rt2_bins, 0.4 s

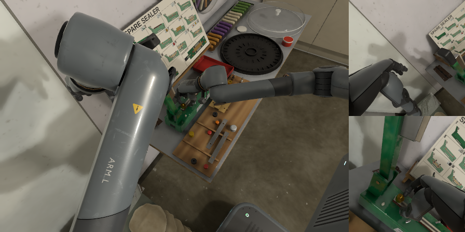R 641 -152 938, 5 3 -100, 98 19 5, 16, tips 17 24 124, 26 69 125, 6 44 75, -13 40 67. L 583 166 1312, 0 0 -100, -100 0 0, 96, tips 17 13 122, 29 -106 123, 6 -107 125, -18 -107 121. Base. Camera 268 260 1660, 41 -37 -83, -74 -67 -7

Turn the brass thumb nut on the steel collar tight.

0 119 151 128 128 128 128 216 128 128 128 128 128 128 128 128 128 128 128 128 128 128 128 128 128 128 0 128 128 128 128 128 128 128 128 128 128 128 128 128 128 128
